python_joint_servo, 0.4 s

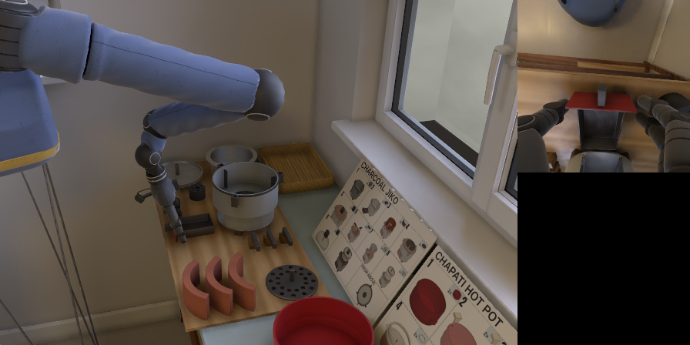R joints 71 14 -123 113 -69 -45 116, 503 -17 801, 25 -7 -97, 27 96 0, 112, tips 0 -68 177, 15 67 178, -15 66 178. Torso joints 925. Camera -96 -1410 1847, 47 73 -50, 84 -54 1
arm.servo_j([1.244, 0.252, -2.142, 1.964, -1.199, -0.779, 2.018])
arm.gripper.move(0.112)
arm.move_thumb(0.000, -0.068, 0.177)
arm.move_index(0.015, 0.067, 0.178)
arm.move_middle(-0.015, 0.066, 0.178)
torso.move(0.925)

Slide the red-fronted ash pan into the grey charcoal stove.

arm.gripper.move(0.099)
arm.move_thumb(0.000, -0.061, 0.177)
arm.move_index(0.015, 0.058, 0.178)
arm.move_middle(-0.015, 0.060, 0.178)
